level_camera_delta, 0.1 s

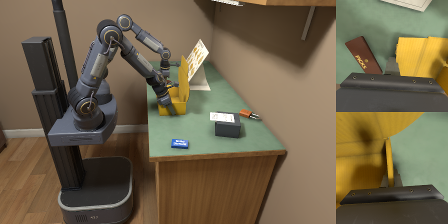R 38 604 1060, 45 89 5, 12 0 -99, 9. L -11 607 1442, 0 100 0, 12 0 -99, 0. Base. Camera 626, 1 50 87, 100 -2 0

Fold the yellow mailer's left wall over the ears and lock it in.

R502505500500500497498 L502477487500500500501 B500500500
